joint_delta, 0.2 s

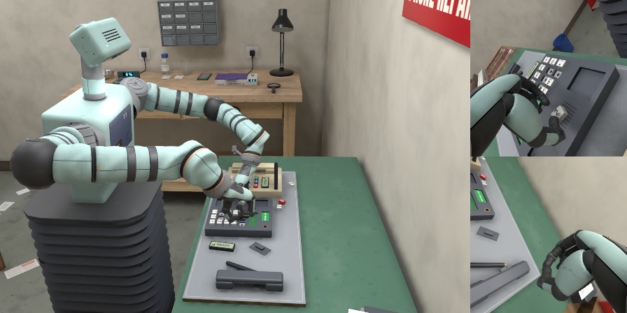R joints 105 99 -102 108 118 -49 15, 496 -360 215, 0 0 -100, 91 42 0, 0, tips 14 33 90, 17 43 91, 6 37 57. L joints 73 34 -66 83 125 -76 -33, 467 -5 59, 0 0 -100, 31 95 0, 11, tips 14 -22 90, 14 -56 92, 6 -36 62. Torso joints 259. Base. Camera 577 -1141 756, -10 90 -43, 99 10 -3

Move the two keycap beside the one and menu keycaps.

Rt500502499i500498499m500500499 L491500497507487512504500t500500500i500500499m500500500 B500500500
